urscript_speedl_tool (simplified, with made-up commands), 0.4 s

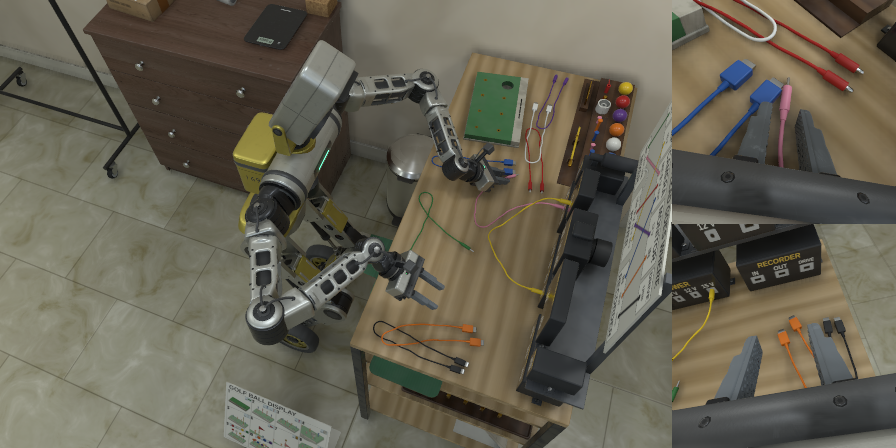R 149 1287 594, 76 57 -32, -39 0 -92, 45. L 415 1456 1070, 79 57 22, 27 0 -96, 24. Base. Camera 2292, -6 84 53, 100 7 0

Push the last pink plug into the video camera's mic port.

right: speedl(in_tool([0.000, 0.000, 0.000, 0.00, 0.00, 0.00]), a=5)
right: rq_move(150)
left: speedl(in_tool([0.026, 0.000, 0.035, 0.00, 0.00, 0.00]), a=5)
left: rq_move(199)
set_base([0.000, 0.000, 0.000])
